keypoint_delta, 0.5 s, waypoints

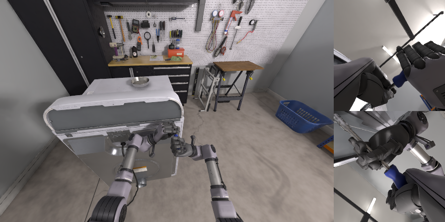R 46 417 308, -14 -98 -15, -99 15 -7, 0, tips 21 63 108, 21 40 65, 5 37 64, -11 34 60, -27 37 54. L 59 479 394, 98 3 17, -3 100 -1, 0, tips 12 -44 123, 20 -47 124, 5 -49 125, -10 -44 120, -29 -54 109. Base. Head 0 40. Camera 1385, 0 64 76, 100 0 0

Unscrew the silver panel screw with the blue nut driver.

R543464517310635462333665469t506520481i500504497m500508503r500505499l500499502 L494497504499500502499500501t510461475i498522488m500511494r500502499l500502499 B500500500
